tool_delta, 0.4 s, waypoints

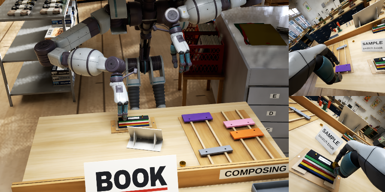R -119 945 1439, 0 100 0, 11 0 -99, 7, tips 16 39 153, 27 77 155, 9 55 87. L 163 753 1585, 0 100 0, -49 0 87, 38, tips 21 -29 153, 30 -87 155, 6 -87 155. Base. Camera 1022, -1 50 86, 100 2 0

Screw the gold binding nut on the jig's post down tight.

R502500499499500500508t505494500i497506500m500500500 L499500500500500500501t500500500i500500500 B500501500
